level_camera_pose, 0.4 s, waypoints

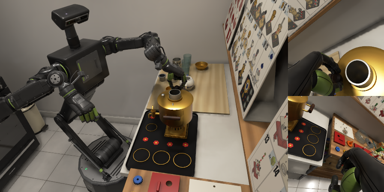R -301 570 689, 0 100 0, 83 0 -55, 8, tips 17 31 106, 18 64 108, 7 43 74, -10 41 66, -22 39 60. L 98 578 899, -1 100 0, -100 -1 -1, 22, tips 15 -29 125, 23 -64 125, 7 -67 126, -10 -40 65, -21 -39 59. Base. Camera 827, -7 56 82, 99 12 0
R425643422500600500583500445008t500500500i500500500m500500500r500500500l500500500 L525645475499600500400499499022t500500500i500500500m500500500r500500500l500500500 B500500500

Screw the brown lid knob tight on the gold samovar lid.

Rt499500501 L524644475499600501400499491005t501493497i500503499m499504498r500500498l500500498
